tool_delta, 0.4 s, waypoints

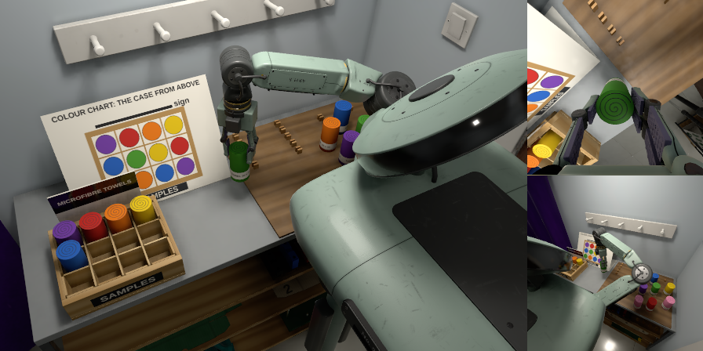R -46 747 786, 0 100 0, 97 0 -24, 50. Base. Camera 1709, 2 73 69, 100 -2 0

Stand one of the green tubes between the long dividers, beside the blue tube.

R403423472500499502492 B500500500
